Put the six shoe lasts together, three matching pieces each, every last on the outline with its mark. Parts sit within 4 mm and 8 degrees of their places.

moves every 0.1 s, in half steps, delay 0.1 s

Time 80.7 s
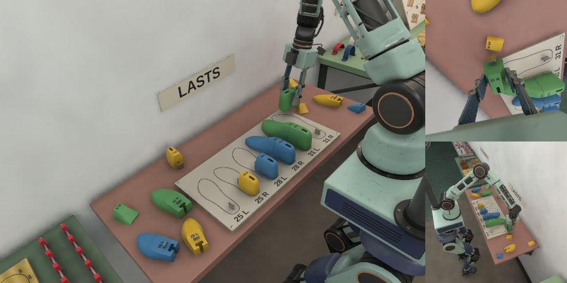C539 R553658499483598486568501426048e555530444

R518494460500426500500
R518494460499428498500
R519494462499426498500
R518494460500426500500
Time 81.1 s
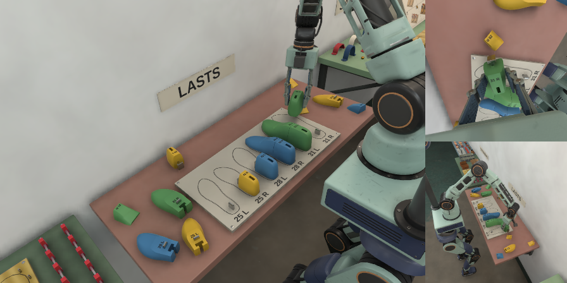C539 R557656490494598479597500474048e557527441

R519494462500428500500
R519494462500428500500
R518494460497428499500
R520496458497430499500
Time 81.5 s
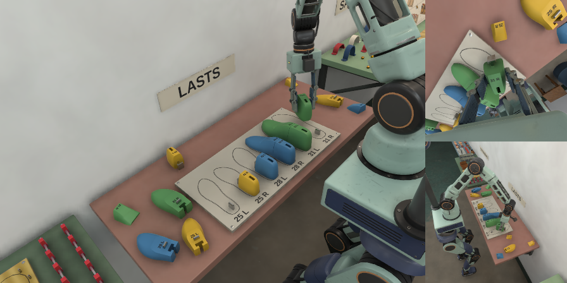C539 R562655481506598480595500530048e558522435

R521498457500440500500
R521500455500454500500
R517504463499472498500
R512508473499488498500
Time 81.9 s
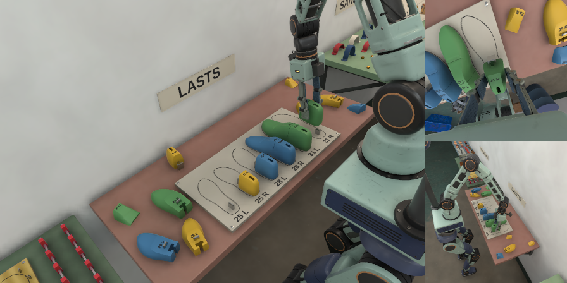C539 R566655472515598484575500566048e560517430

R506508485498496501500
R504508492
hold
hold
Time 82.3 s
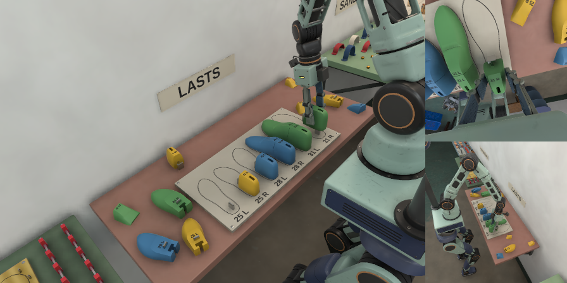C539 R568657469515597484573500569048e561517430

hold
R500504500502500499500
R500510500502498499500
R500512500
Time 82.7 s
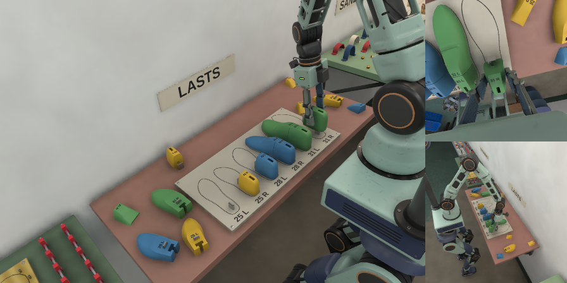C539 R568658469516598484572499569048e560517430

R500514500
R500516500
R500520500
R500520500
